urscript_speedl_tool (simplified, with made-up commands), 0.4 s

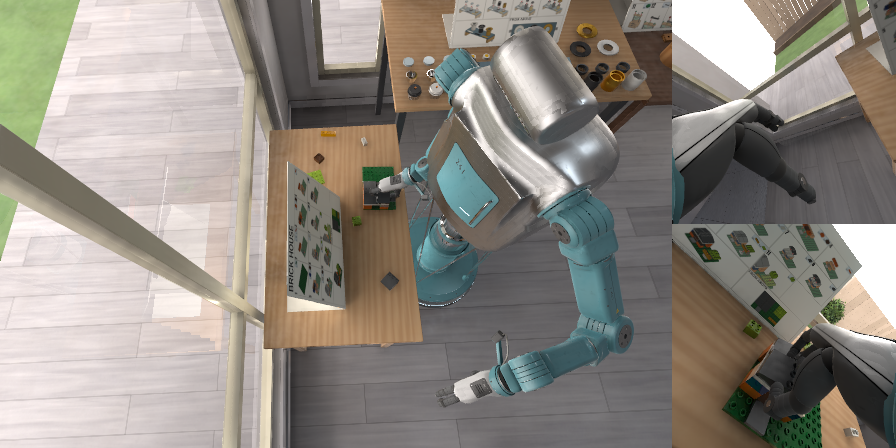R 149 1271 622, -18 98 1, -98 -18 -3, 27, tips 16 18 107, 16 76 108, 6 45 63. L 293 1050 -31, 0 100 0, 89 0 45, 96, tips 15 12 123, 21 -106 124, 4 -106 125. Base. Camera 1332, -2 93 37, 100 2 0

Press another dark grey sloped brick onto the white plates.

right: speedl(in_tool([0.000, 0.001, -0.003, 0.00, 0.00, 0.00]), a=5)
right: rq_move(165)
right: set_thumb([-0.002, -0.016, 0.009])
right: set_index([-0.003, 0.021, 0.009])
right: set_middle([0.000, 0.000, 0.000])
left: speedl(in_tool([0.000, 0.000, 0.000, 0.00, 0.00, 0.00]), a=5)
left: rq_move(0)
left: set_thumb([0.000, 0.000, 0.000])
left: set_index([0.000, 0.000, 0.000])
left: set_middle([0.000, 0.000, 0.000])
set_base([0.000, 0.000, 0.000])
